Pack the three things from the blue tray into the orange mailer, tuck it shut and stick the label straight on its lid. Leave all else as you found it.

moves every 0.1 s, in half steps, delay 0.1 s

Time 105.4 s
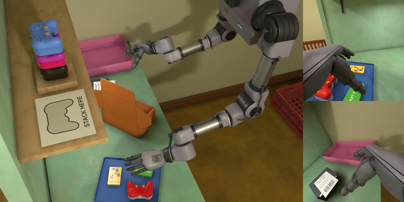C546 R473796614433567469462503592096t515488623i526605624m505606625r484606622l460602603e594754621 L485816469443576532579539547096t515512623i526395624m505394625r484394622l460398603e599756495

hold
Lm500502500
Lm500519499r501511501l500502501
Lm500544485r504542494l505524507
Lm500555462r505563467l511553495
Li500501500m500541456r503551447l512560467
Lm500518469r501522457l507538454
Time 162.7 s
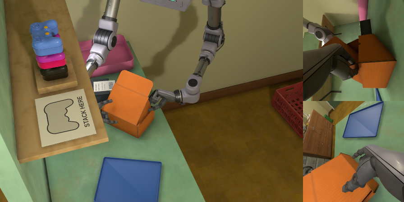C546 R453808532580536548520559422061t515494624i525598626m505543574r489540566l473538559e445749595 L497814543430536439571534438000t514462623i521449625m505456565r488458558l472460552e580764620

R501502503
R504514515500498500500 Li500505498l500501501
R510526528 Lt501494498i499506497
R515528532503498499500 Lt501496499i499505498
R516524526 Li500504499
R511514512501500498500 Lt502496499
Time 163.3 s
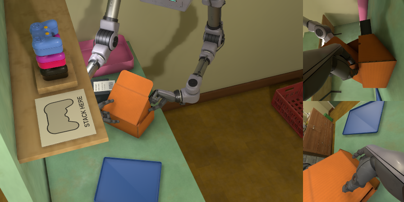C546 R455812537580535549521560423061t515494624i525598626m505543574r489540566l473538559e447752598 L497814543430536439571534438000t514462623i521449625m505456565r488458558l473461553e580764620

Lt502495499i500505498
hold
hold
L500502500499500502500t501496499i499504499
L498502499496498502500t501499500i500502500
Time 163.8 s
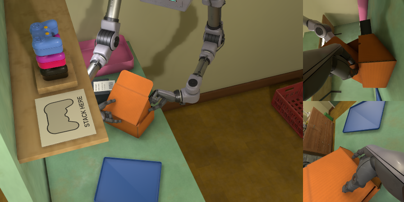C546 R457814538580535549522560423062t515494624i525598626m505543574r489540566l473538559e448753599 L497814543430536439571534438000t514462624i521449625m505456565r488458558l473461553e580764620

Lt500501500i500500499
Li500500499
L500500500t500501500i500499499
Lt500501499i500496500
Lt501502500i501495500
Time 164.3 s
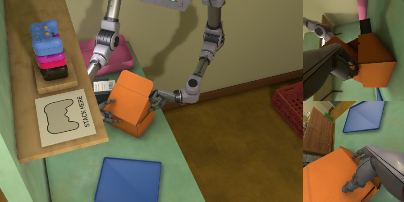C546 R457814538580535549522560423062t515494624i525598626m505543574r489540566l473538559e448753599 L497814543430535438571534439000t514465624i521450626m505456565r488458558l473461553e580764620

L502500501t501507500i501487499m500500503r500501502l500501502
L510494510503502499500t502512500i502480497m500501505r500501505l500501504
L522488520t501513501i502479499m500500506r500502506l500501505
L537482530501502498500t500512500i501487500m500500505r500501505
L546476539503500499500m500500504r500501503l500500503
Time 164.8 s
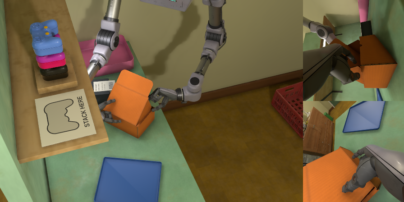C546 R456814538580535549522560423062t515494624i525598626m505543574r489540566l473538559e448753599 L500812546429536439571534438020t515478624i523429625m505456571r489459563l473462557e582763622

L542472538515502503500t500503500r500500502
L532470534530506506500t500500501
Rt500501501 L521464529542514507500t500498500
L511462530549522507500
Rt499502501 L504462529549526502500
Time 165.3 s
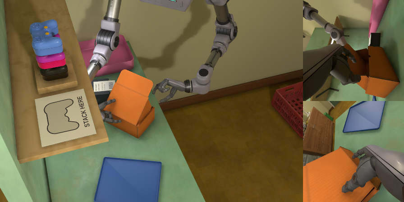C546 R457814538580534549522560423062t515493625i525598626m505543574r489540566l473538559e448753599 L509804556424547455565551444024t515481624i523427625m505456574r489460566l473462560e596758626

L499464530550528498500
Rt499502500 L497462532552528495500
L497460532554524491500
Rt499501499 L493456532556518490500
L487454533556512490500
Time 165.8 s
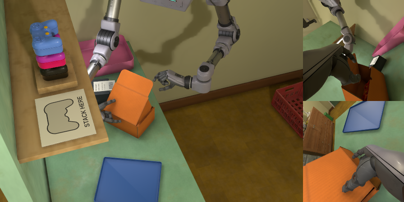C546 R457814538580534549522560423062t515494625i525598626m505543574r489540566l473538559e448753599 L508794566421561500557572461024t515480624i523427625m505456574r489460566l473462560e598759621

L482452534556512490500
Rt500502500 L478450536557512488500
L472452534556514482500
L470456533552518477500
L471460528548520472500
